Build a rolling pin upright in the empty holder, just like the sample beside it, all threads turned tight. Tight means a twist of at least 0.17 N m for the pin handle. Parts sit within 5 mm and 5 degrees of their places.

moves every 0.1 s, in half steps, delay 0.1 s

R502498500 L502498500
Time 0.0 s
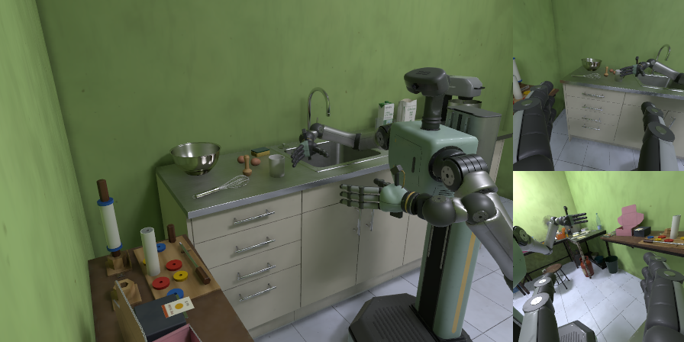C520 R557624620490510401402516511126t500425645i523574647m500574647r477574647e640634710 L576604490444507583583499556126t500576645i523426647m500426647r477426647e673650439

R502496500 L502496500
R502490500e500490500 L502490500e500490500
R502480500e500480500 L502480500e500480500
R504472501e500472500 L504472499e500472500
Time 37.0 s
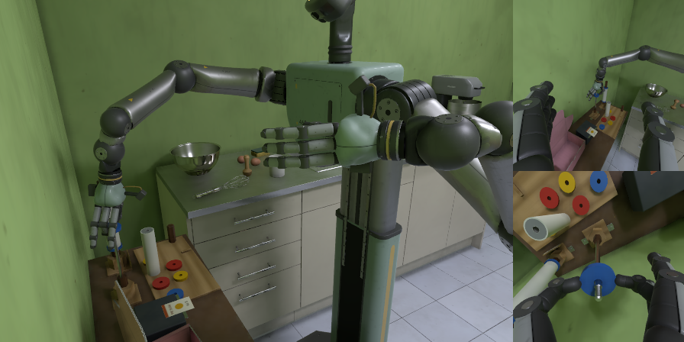C520 R394620471483598499504499400044t500468629i523578645m500529630r477578645e442522531 L514537397415507552552499585126t500576645i523426647m500426647r477426647e623584390

R504522502498500542500
R502524502498500542500t500506499i500499500m500492498e495522512
R500526502497500544500e496530502
R500528502498502542500
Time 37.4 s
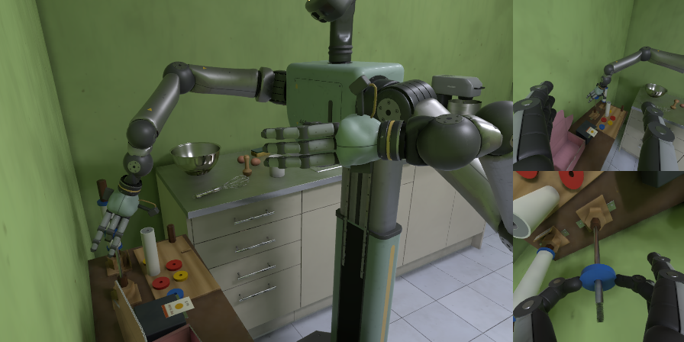C520 R394625470453588497505499400042t500469629i523578645m500529630r477578645e441524536 L514537397415507552552499585126t500576645i523426647m500426647r477426647e623584390

R502528502498500540500
R502530504498500536500e503540476
R502526504499500528500e502546484
R500526504500500518500e499542486
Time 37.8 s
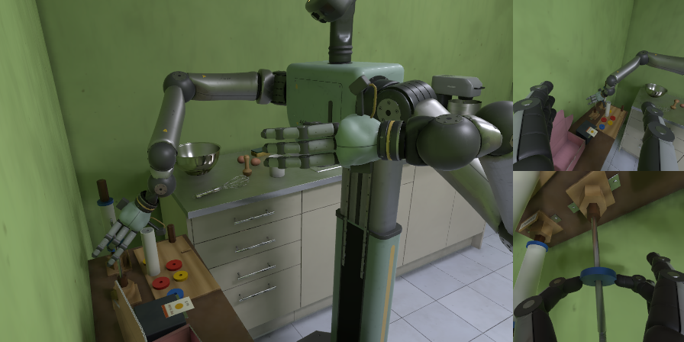C520 R394631470430571496505499400042t500469629i523577645m500529630r477578645e441531533 L514537397415507552552499585126t500576645i523426647m500426647r477426647e623584390

R500538502499500510500
R502556502e503554494
R502572502e502566500
R500582504e507560491
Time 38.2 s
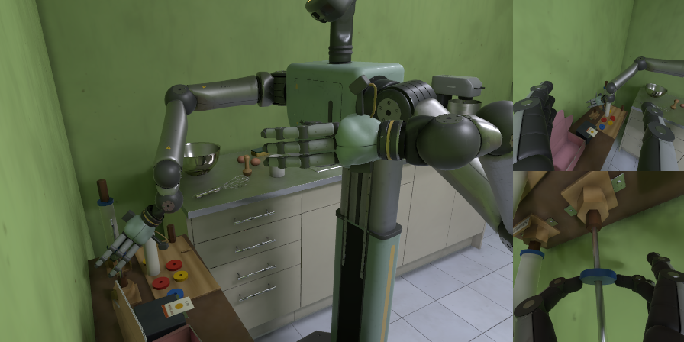C520 R394641470426567496505499400042t500469629i523577645m500529630r477578645e441540531 L514537397415507552552499585126t500576645i523426647m500426647r477426647e623584390

R500576504
R500562502e511550491
R502544502e508544501
R502528504e506532505
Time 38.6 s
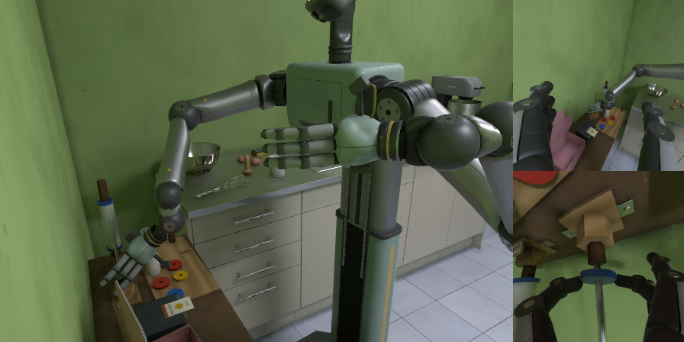C520 R394657470426567496505500400041t500469629i523577645m500529630r477578645e443552529 L514537397415507552552499585126t500576645i523426647m500426647r477426647e623584390

R500512504
hold
hold
hold
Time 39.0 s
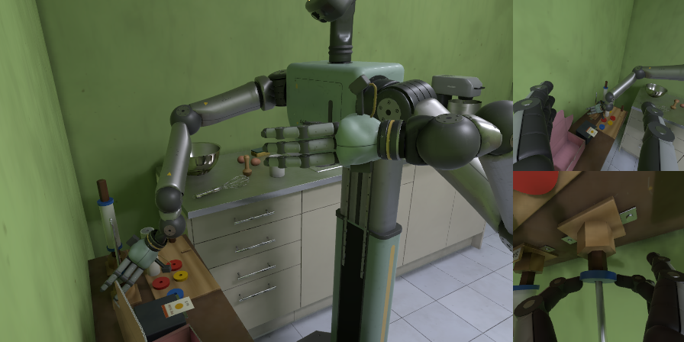C520 R393659470426567496505499400041t500470629i523577645m500529630r477578645e444556530 L514537397415507552552499585126t500576645i523426647m500426647r477426647e623584390

Rt500502502m500494500
Rt500496508i500499501m500505510r500499500
Rt500476517i500498501m500525517r500498501
Rt500461515i500497501m500540514r500497501
Rt500460508i500497501m500538506
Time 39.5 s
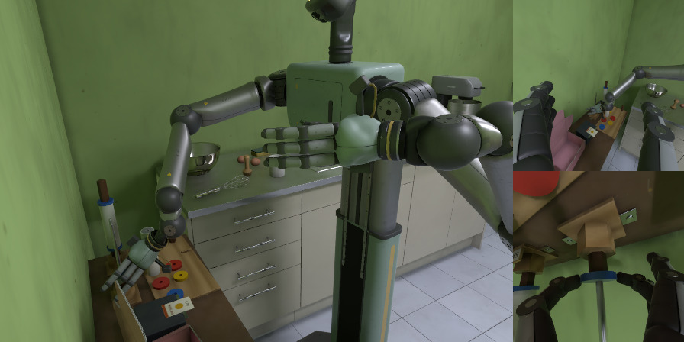C520 R394659471426567496505499400054t500464637i523577645m500536640r477577646e444556530 L514537397415507552552499585126t500576645i523426647m500426647r477426647e623584390

Rm500523500
Rt500488498
R502498502
hold
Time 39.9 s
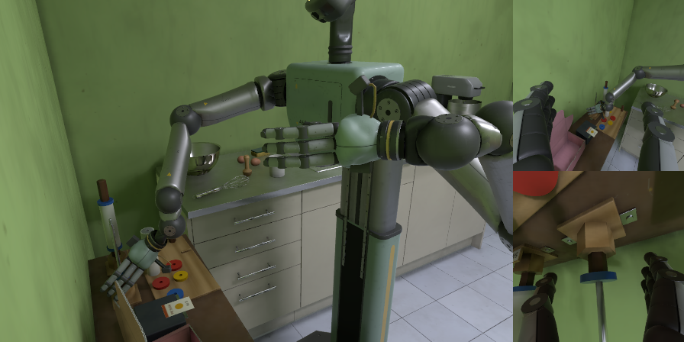C520 R393659470426567496505499400126t500425645i523574646m500574646r477574646e444556530 L514537397415507552552499585126t500576645i523426647m500426647r477426647e623584390

hold
R509482495t500503500i500496500m500496500r500496500
R518462486t500507500i500492500m500493500r500492500
R531438477500498500500t500510500i500490500m500490500r500490500
R541420476500496500500t500511500i500489500m500490500r500490500e497464492
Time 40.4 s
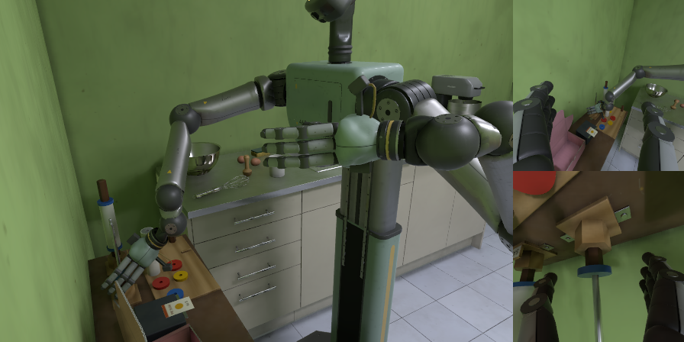C520 R395655469426567496505499400124t500428645i523570647m500570647r477570647e443555530 L514537397415507552552499585126t500576645i523426647m500426647r477426647e623584390

R547416495500492502500t500509500i500489500m500489500r500490500
R550418519502490502500t500507500i500489500m500489500r500489500
R553418550502486502500t500506500i500489500m500489500r500488500
R555416570500484502500t500506499i500489500m500489500r500488500e480446572
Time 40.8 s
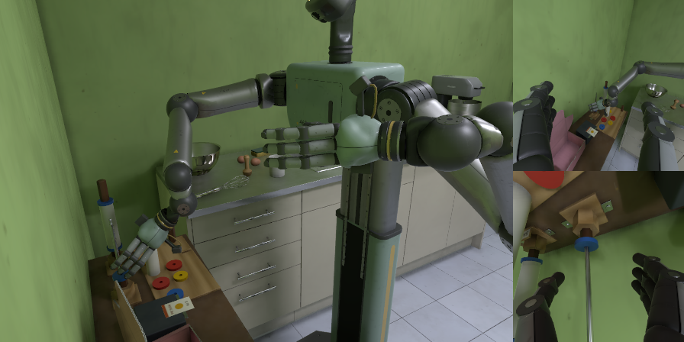C520 R405638467426566491511499401100t500439646i523556647m500557647r477557647e441546533 L514537397415507552552499585126t500576645i523426647m500426647r477426647e623584390

R553432592500484504500t500507499i500488500m500489500r500488500e487450583
R547456606502486504500t500508499i500488500m500489500r500489500e491458586
R539486609502492502500t500509500i500495500m500495500r500495500e499478586
R528510601t500509500i500495500m500495500r500495500e503498583
